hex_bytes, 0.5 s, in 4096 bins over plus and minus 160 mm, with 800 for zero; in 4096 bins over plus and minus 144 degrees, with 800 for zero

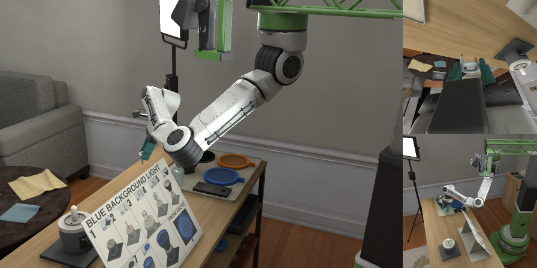R -206 598 1334, -41 91 -8, 20 0 -98, 44. Base. Camera 1608, 0 36 93, 100 -1 0

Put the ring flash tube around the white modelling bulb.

31DB6C9197FD8037FAA39800800800
